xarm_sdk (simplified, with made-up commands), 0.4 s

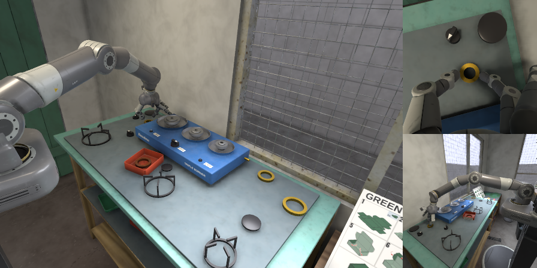R 716 482 925, 8 33 -94, 98 -18 2, 43, tips 0 -34 176, 30 125 157, 0 32 178, -30 124 157. Base. Camera 125 -688 1515, 57 66 -48, 77 -63 5
arm.set_servo_cartesian([716.1, 481.6, 925.2, 179.0, -20.0, 80.1])
arm.set_gripper_position(241)
arm.move_thumb(0.0, -34.5, 175.9)
arm.move_index(30.3, 124.9, 156.7)
arm.move_middle(0.0, 32.0, 177.6)
arm.move_ring(-30.3, 124.4, 157.1)
base.move(0.0, 0.0, 0.0)

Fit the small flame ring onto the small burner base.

arm.set_servo_cartesian([717.2, 482.5, 905.7, 179.0, -20.0, 80.1])
arm.set_gripper_position(245)
arm.move_index(30.3, 125.5, 156.8)
arm.move_middle(0.0, 32.3, 177.7)
arm.move_ring(-30.3, 124.7, 157.5)
base.move(-0.2, 0.0, 0.0)
